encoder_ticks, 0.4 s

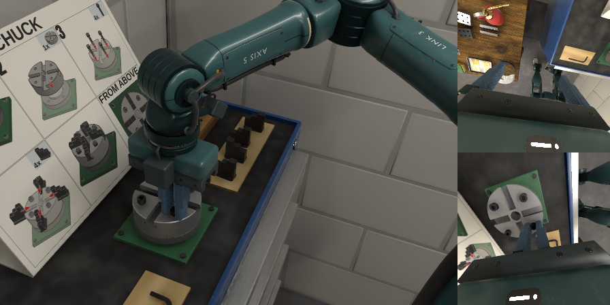R joints 103 33 -103 98 -79 83 -25, 469 -128 77, 0 0 -100, -100 4 0, 11. L joints -32 138 50 92 130 -95 37, 435 259 285, 0 0 -100, 0 -100 0, 110. Torso joints 443. Base. Camera 245 275 552, 27 -73 -63, -92 -38 6
3225,2428,880,3158,1144,2997,1762,11,1688,3618,2622,3095,3523,970,2467,110,443,0,0,2048

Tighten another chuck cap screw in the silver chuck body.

3250,2422,841,3159,1162,2970,2341,0,1687,3617,2622,3097,3522,972,2467,110,444,0,0,2048
